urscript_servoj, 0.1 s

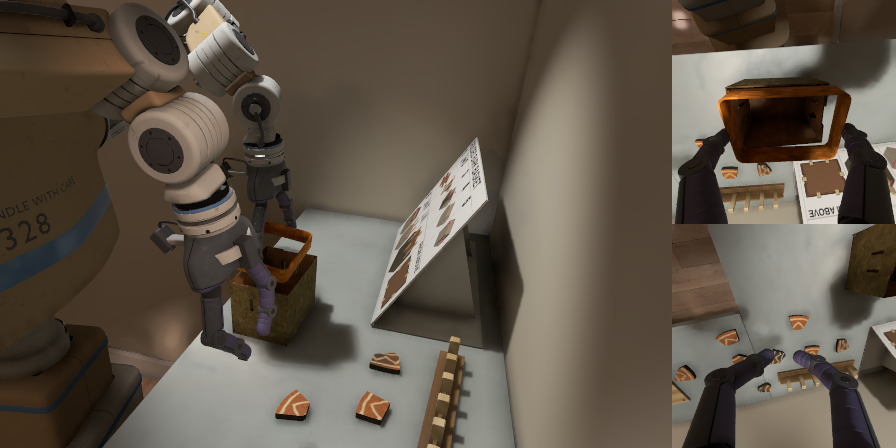R joints 132 26 -109 105 -72 20 104, 438 -183 163, 23 8 -97, 38 91 17, 21, tips 0 -19 146, 0 18 146. L joints 132 -5 -115 83 -72 36 71, 418 75 146, 9 7 -99, 23 97 9, 125, tips 0 73 146, 0 -68 146. Torso joints 389. Base. Camera 536 -590 495, -3 91 -41, 100 5 6
servoj([2.3001, 0.4488, -1.9010, 1.8320, -1.2520, 0.3569, 1.8132]) # right
rq_move(213) # right
set_thumb([0.000, -0.019, 0.146]) # right
set_index([0.000, 0.018, 0.146]) # right
servoj([2.3032, -0.0796, -1.9986, 1.4411, -1.2537, 0.6265, 1.2390]) # left
rq_move(3) # left
set_thumb([0.000, 0.073, 0.146]) # left
set_index([0.000, -0.068, 0.146]) # left
set_torso([0.389])
set_base([0.000, 0.000, 0.0000])

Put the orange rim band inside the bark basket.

servoj([2.3010, 0.4490, -1.9004, 1.8321, -1.2523, 0.3577, 1.8132]) # right
rq_move(212) # right
servoj([2.3036, -0.1289, -2.0614, 1.4121, -1.2208, 0.6686, 1.2382]) # left
rq_move(33) # left
set_thumb([0.000, 0.064, 0.150]) # left
set_index([0.000, -0.053, 0.149]) # left
set_base([0.000, 0.000, 0.0001])
